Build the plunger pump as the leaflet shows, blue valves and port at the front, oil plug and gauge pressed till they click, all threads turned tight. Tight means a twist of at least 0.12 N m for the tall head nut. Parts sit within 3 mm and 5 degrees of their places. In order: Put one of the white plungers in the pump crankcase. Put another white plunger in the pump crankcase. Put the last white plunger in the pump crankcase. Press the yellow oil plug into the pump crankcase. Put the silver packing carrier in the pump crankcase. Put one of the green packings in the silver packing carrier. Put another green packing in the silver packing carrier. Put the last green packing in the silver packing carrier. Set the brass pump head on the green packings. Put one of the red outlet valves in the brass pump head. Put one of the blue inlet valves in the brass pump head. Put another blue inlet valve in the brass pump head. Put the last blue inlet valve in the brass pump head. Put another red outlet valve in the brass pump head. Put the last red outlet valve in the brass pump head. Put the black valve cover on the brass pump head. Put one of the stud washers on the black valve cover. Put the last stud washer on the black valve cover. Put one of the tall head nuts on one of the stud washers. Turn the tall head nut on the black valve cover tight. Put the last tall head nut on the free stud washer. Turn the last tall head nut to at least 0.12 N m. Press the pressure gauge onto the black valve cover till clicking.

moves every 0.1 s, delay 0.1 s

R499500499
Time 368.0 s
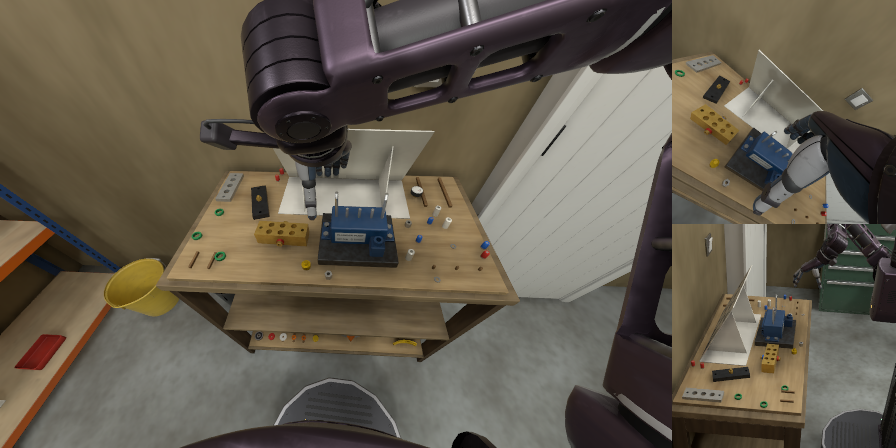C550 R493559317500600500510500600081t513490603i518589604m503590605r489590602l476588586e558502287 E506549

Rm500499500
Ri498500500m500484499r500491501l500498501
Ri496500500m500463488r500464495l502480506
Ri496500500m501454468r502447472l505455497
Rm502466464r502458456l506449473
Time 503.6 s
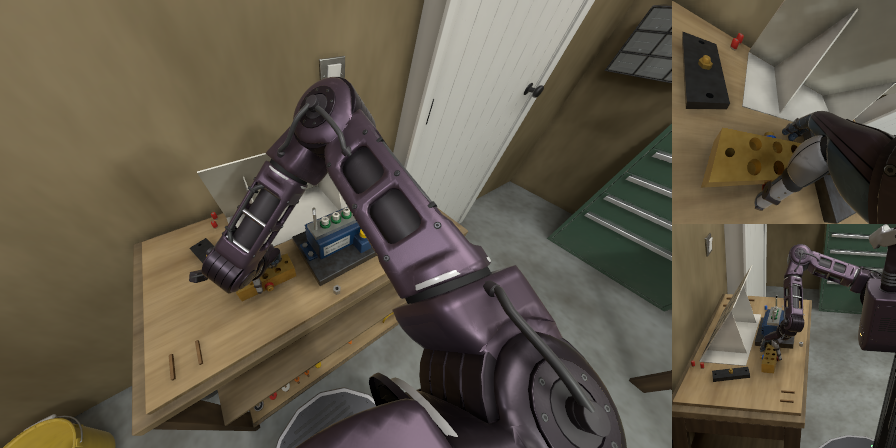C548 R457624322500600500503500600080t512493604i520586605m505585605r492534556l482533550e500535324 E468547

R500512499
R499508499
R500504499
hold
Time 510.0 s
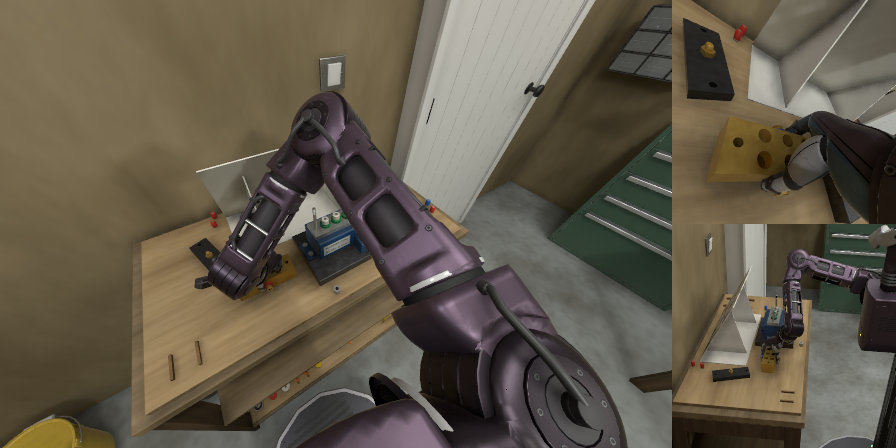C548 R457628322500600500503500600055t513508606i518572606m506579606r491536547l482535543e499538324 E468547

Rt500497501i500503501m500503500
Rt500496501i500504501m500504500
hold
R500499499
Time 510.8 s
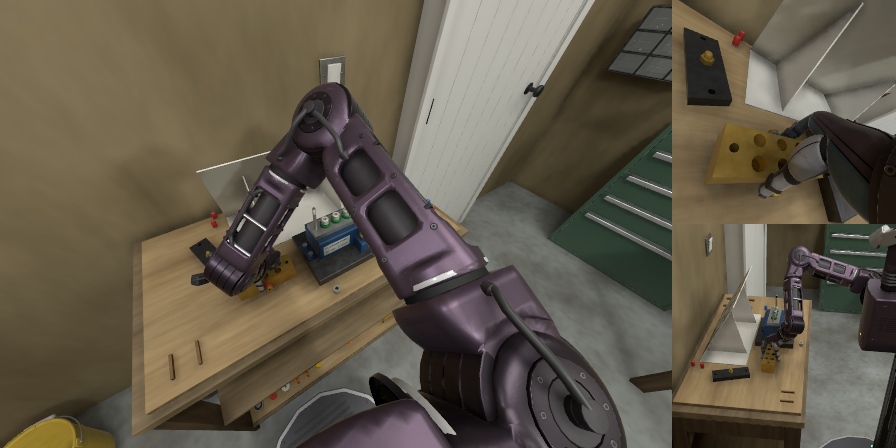C548 R457623322500600500503500600065t513504607i518578607m506584606r491536547l482535543e499536324 E468547

R500481499t500496499i501505499m499501500r500498502l500499503
R500485499t500492499i501506499r500498505
R500491498t500491498r500498505l501498503
R499495499t500493499i501504499r500500502l501499503
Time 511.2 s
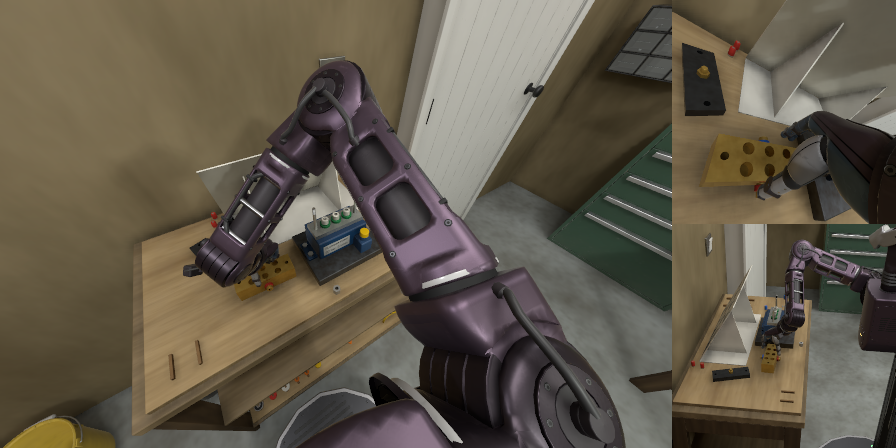C548 R457617322500600500503500600071t513499606i519581607m506585606r491534551l482534546e502530323 E468547

Ri500503499m500501499r500500502l500499503
Rt500498499l500500502
Ri500502499r500500502
Rr500500502l501500501
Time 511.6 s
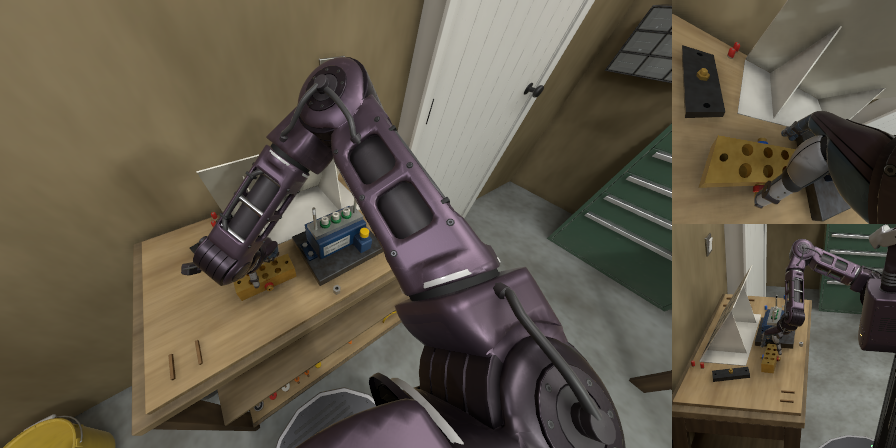C548 R457616322500600500503500600077t513494605i519583606m505586605r491533553l482533549e502529323 E468547

hold
Rl500500501
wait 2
R500498499500501500500
R501497499
R501500499500501500500
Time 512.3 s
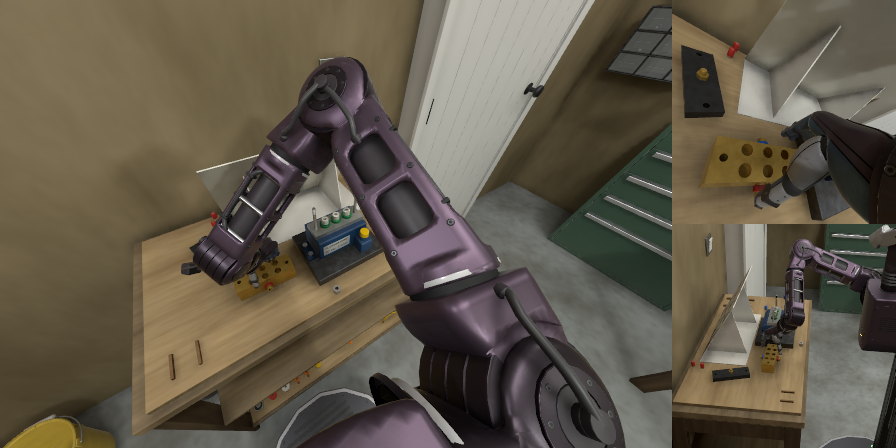C548 R457616322500600500504500600078t513494604i519582606m505586605r491533555l482533550e502529323 E468547

R500504498
R499504499
R499502499
R500501499
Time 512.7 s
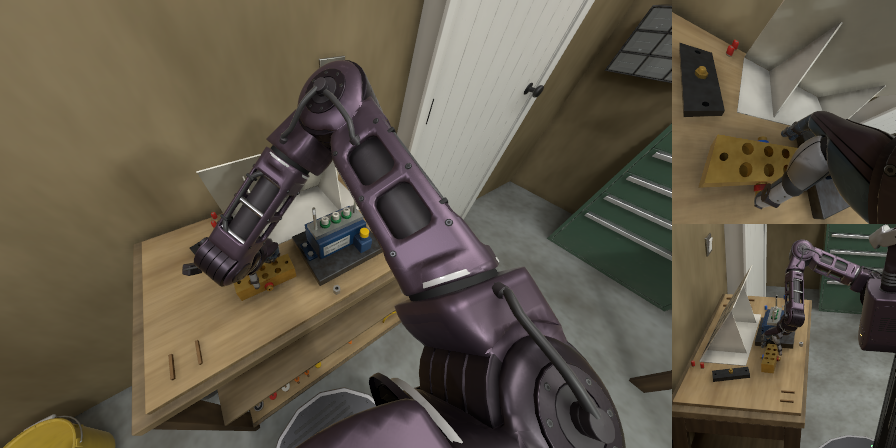C548 R457617322500600500504500600078t513494604i519582606m505586605r491533555l482533550e502530323 E468547

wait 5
R499499499
hold
hold
hold
R500506500501501500500
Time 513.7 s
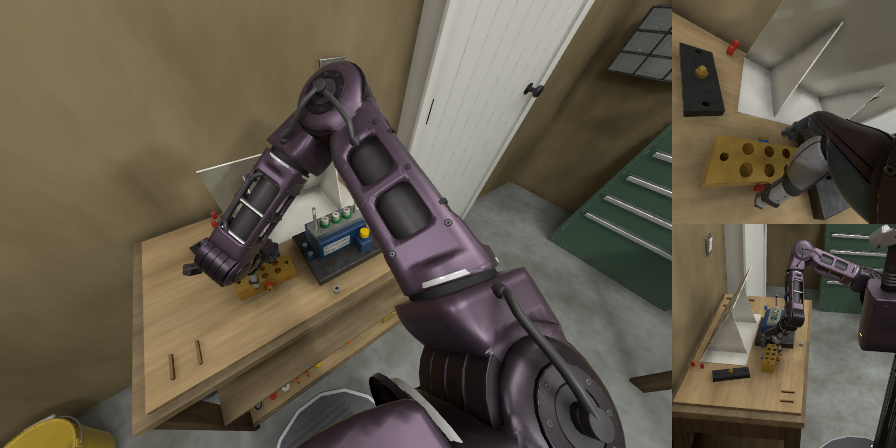C548 R457617322500600500504500600078t513494604i519583606m505586605r491533555l482533550e502530323 E468547

R499513500
R499517499e492511500
R500518499e492511500
R500517499
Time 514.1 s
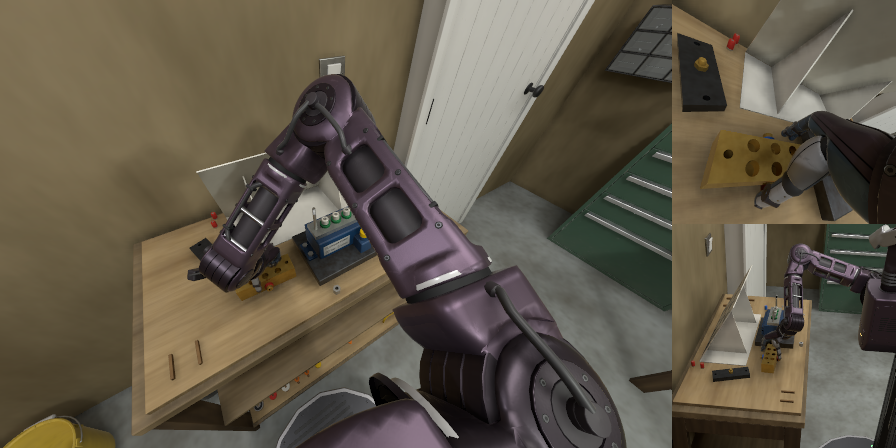C548 R457623323500600500505500600078t513494604i519583606m505586605r491533555l482533550e499535323 E468547

R500515499
R500512499
R500508499
R499504498
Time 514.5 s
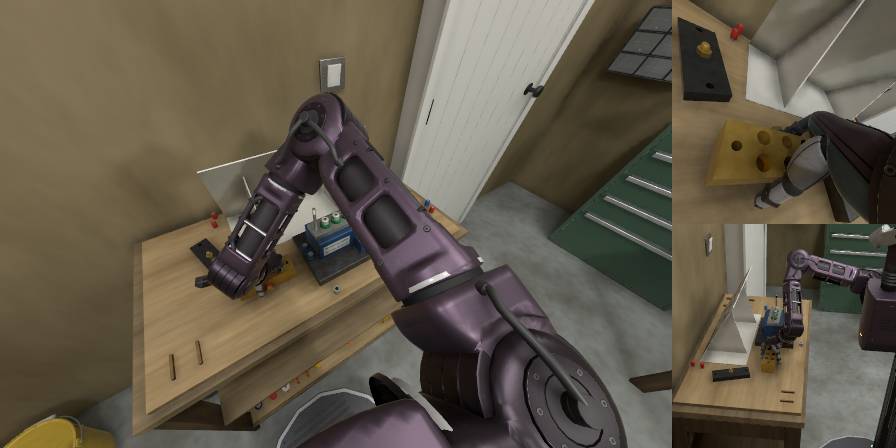C548 R457628323500600500505500600078t513494604i520583606m505586605r491533555l482533550e498538324 E468547

hold
Rr500500501
hold
R500502499
hold
Rt499504500i500499499m500495500
R500501499i500499499
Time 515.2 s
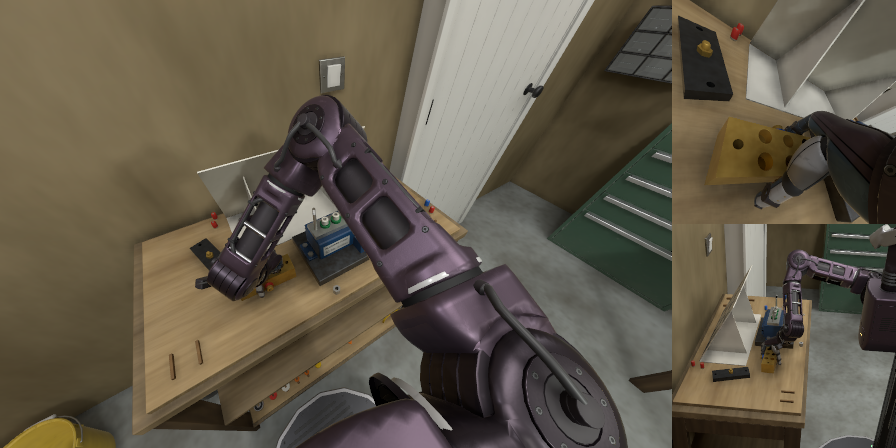C548 R457629323500600501505499600078t513494604i520583606m505586605r491533556l482533550e498539324 E468547

R500500499t500507500i500500499m500494500
Rt500506500i501507498m500495500
Rt500507500m500495500
Rt500507500m500500501
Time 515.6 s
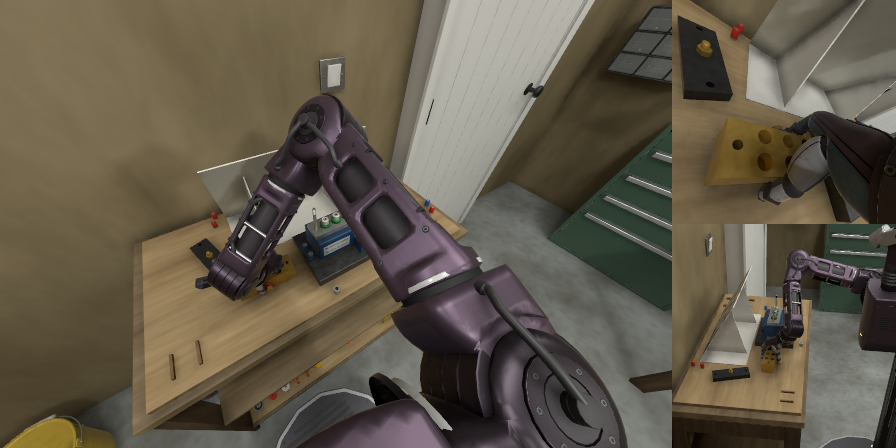C548 R457629323500600501505499600067t513501604i519581607m505580605r491533556l482533550e498539324 E468547

Rt500507500i500503499
Rt500508500i500498500m500495500r500500499
Rt501521498i499491502m499486498r500500498l501500498
Rt502534493i499484502m499480497r500500497
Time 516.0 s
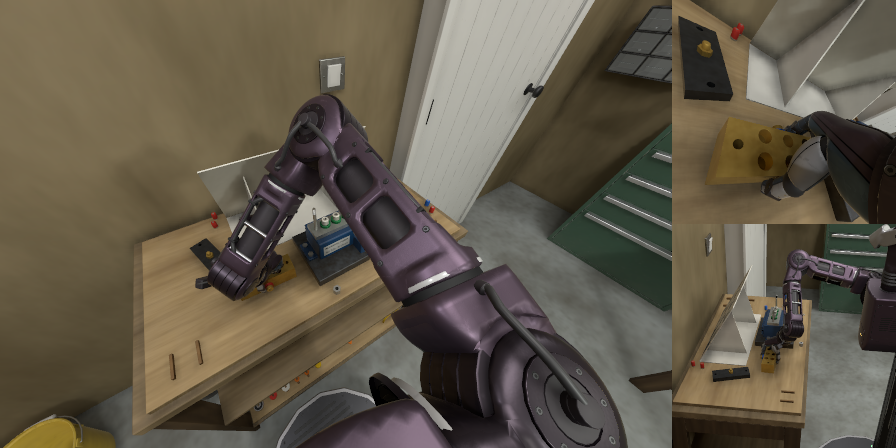C548 R457629323500600501505499600062t513506604i520582606m506580605r491534556l482533550e498539324 E468547

Rt503537491i499486502m499478497l501500498
Rt503539489i500488500m499478496r500500497l501500498
R500500499
Ri500492500m499478496r500500498l500500498
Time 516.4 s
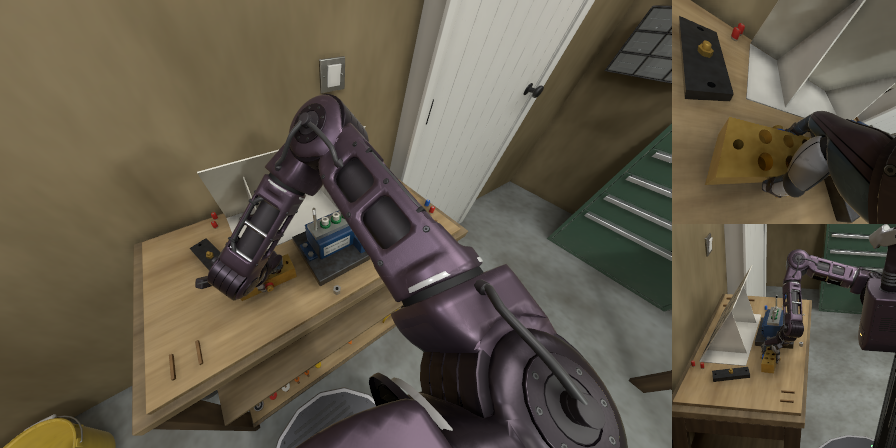C548 R457629323500600500505500600055t512508604i519574608m506578605r492534553l483533547e498539324 E468547

Rm498476496r500500498l500500498
hold
Rt503537490r500500498l500501498
hold
Rr500501498
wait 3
R500498500r500501499l500501499
R500497500
R500496500
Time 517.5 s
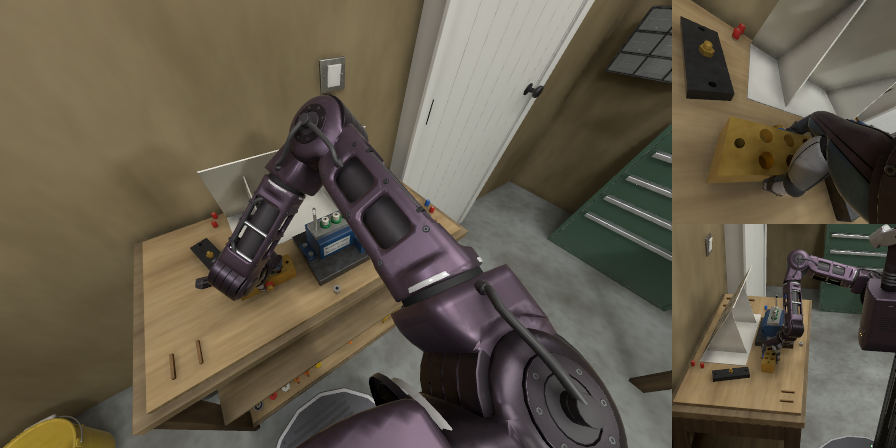C548 R457629323500600500505500600055t512509604i518574607m506579605r492534548l482534543e498539324 E468547

R500494500
R500493500
R500492500i501493501r500501499
R499491499
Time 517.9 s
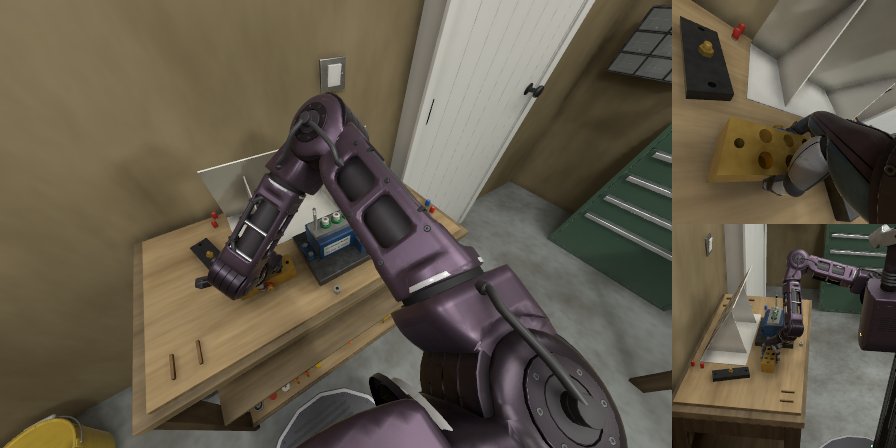C548 R457628322500600500505500600055t513510604i518574607m506579605r492535548l482535543e499538324 E468547

R499489499
R499487498i502490500
R500486498
R500488498
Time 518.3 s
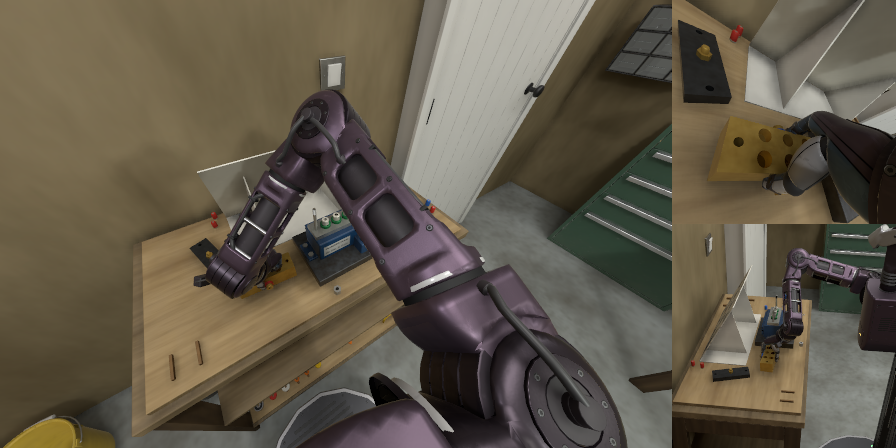C548 R457626322500600500505500600055t513510605i518575607m506580605r492536547l482535543e499537323 E468547

R500486499t502539487i502488499m499470493
hold
hold
hold
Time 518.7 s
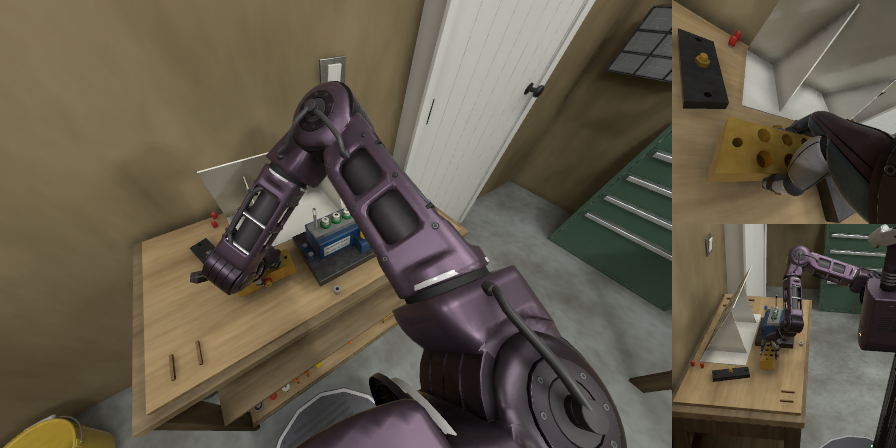C548 R457623322500600500505500600054t513510605i519574607m507579605r492536547l482535543e500535323 E468547

hold
R499494496500493500500e501496498
R498493494500486500500e504495499
R497492493500482500500e507492500
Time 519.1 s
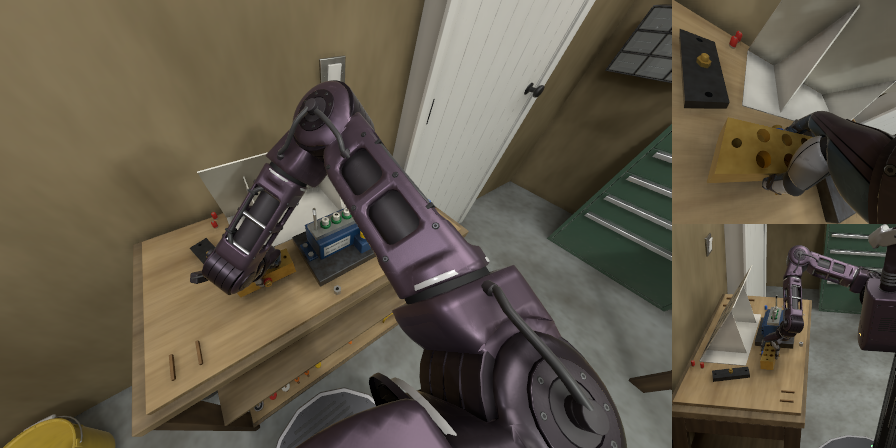C548 R457623322500600500502500600054t513510605i519574606m507579605r492536547l482535543e500535323 E468547

R498492493500480501500e508493500
R498492493500480501500e508495500
R497492493500480501500e511495502
R497492493500480501500e516502506
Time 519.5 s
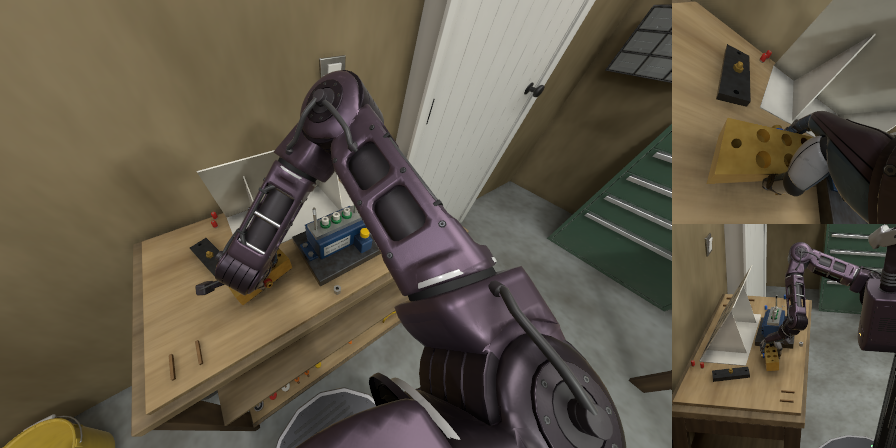C548 R456623320500600500475500597054t513510605i519573606m507579605r492536547l482535543e503532324 E468547

R498492493500480501500e523506510
R498492493500480501500e527511512
R497492493500480501500e527514511
R497493493500480501500e527516510
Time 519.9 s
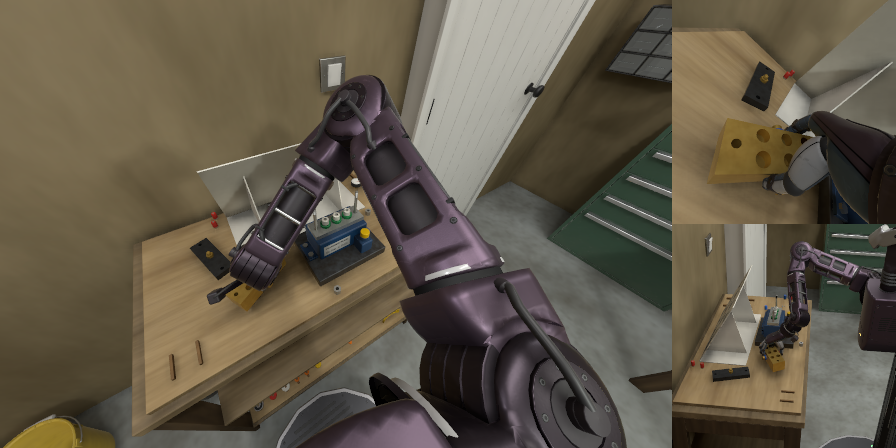C548 R455622318499600500448500586054t513510605i519573606m507579605r492536547l482535543e511535327 E468547

R497493493500480501500e527515509
R498493494500480500500e525511507
R498492495500480500500e519502503
R498493495499480501500e514494500
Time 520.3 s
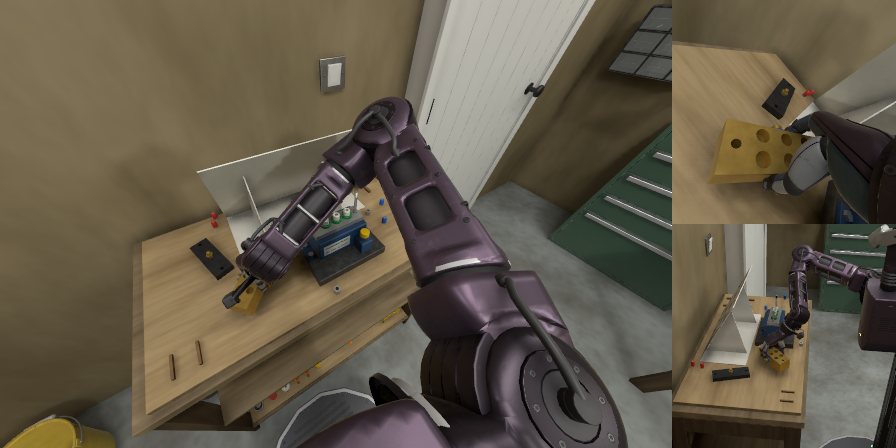C548 R453621316499600499426500568054t513510605i519573606m507579605r492536547l482535543e521542331 E468547

R498493495499481501500e515495501
R498493494499481501500e514499501
R498492494500480501500e511496500
R498493495500480500500e507493499
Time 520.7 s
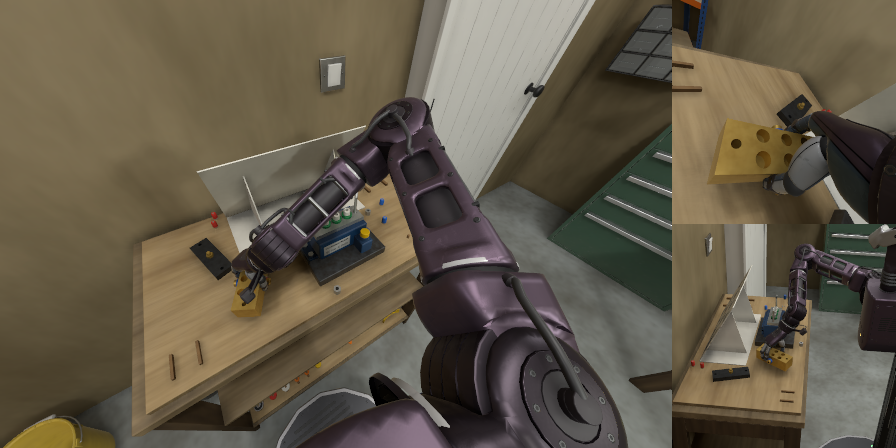C548 R452620314499600498409500541054t513510605i519573606m507579605r492536547l482535543e527542332 E468547

R498493495500480500500e507493499
R498493495499480500500e506492499
R498493495499481500500t504539487m496470493e503492499
R499493495500481500500e501497499
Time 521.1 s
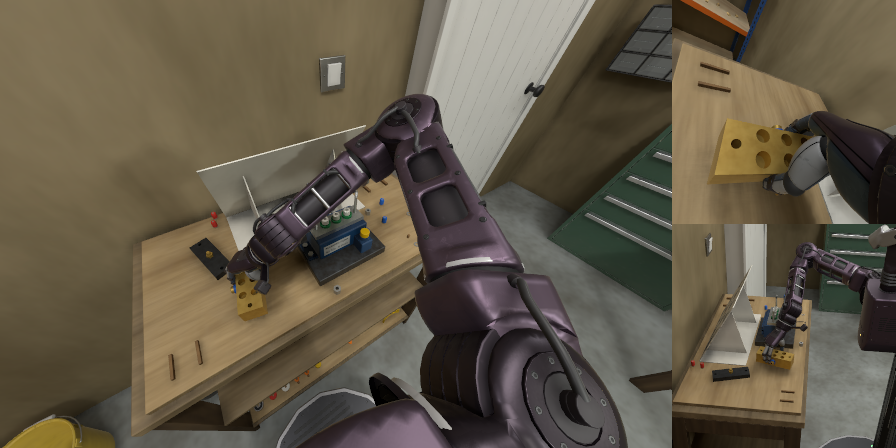C548 R452620313500600497401501517054t513510605i519573606m507579605r492536547l482535543e529541332 E468547

R499494495500480500500e497495498
R499494496499480501500e492488496
R498494497499480501500e492490497
R498494497500480501500e497505500
